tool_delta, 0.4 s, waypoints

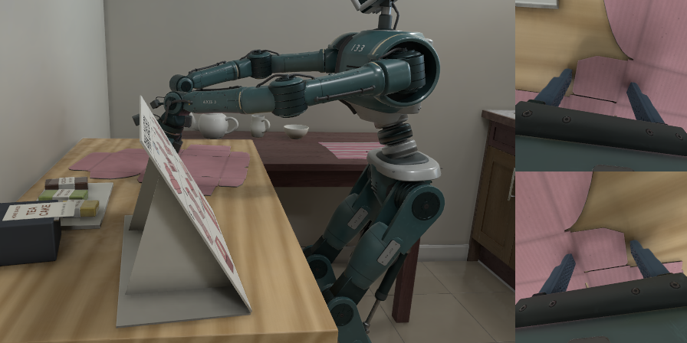R -262 389 1575, -11 99 -4, 4 5 100, 85. L -271 388 1274, -36 93 5, 3 -4 100, 85. Base. Camera 405, 1 28 96, 100 -3 0

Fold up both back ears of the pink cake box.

R470520499503493491499 L450536490500478491499 B500500500
